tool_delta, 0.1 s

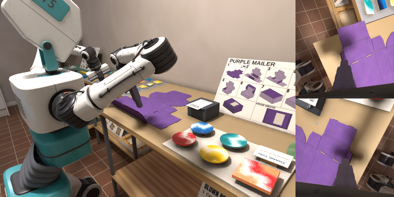R -68 355 867, 23 95 22, -55 31 -77, 0. L -265 357 1102, 25 95 19, 85 -31 42, 0. Base. Camera 460, -3 35 94, 100 8 0

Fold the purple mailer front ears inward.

R503509498499503514501 L505499500501500493501 B500500500
